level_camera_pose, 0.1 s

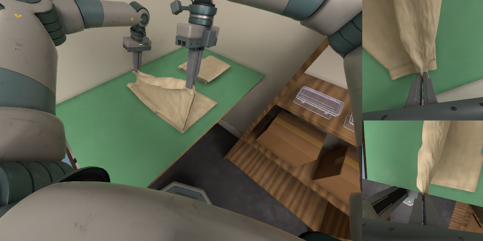R 34 280 353, -10 96 -24, 71 24 67, 4. L -256 416 656, -30 95 -4, -70 -25 -67, 5. Base. Head 14 54. Camera 520, 0 82 58, 100 0 0
R508570338490596476571524567004 L436604414470595496430475433005 B500500500 E500500

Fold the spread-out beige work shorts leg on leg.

R508570338490596476571524567000 L436604414470595496430475433003
